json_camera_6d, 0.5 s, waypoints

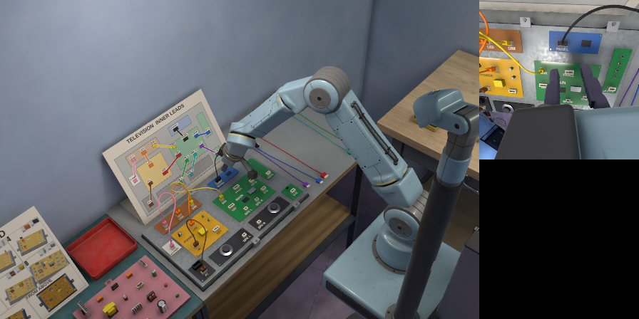R -47 26 1676, -29 50 81, 49 -65 58, 30. Base. Camera 1343, -7 -70 -71
{"arm": {"position": [-0.047, 0.026, 1.676], "rotation": [-0.819, -0.571, 0.056, 0.493, -0.651, 0.577], "gripper": 0.030}, "base": [0.000, 0.000, 0.000]}

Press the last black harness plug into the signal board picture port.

{"arm": {"position": [-0.029, -0.026, 1.685], "rotation": [-0.984, -0.150, 0.092, 0.172, -0.717, 0.676], "gripper": 0.030}, "base": [0.000, 0.000, 0.000]}
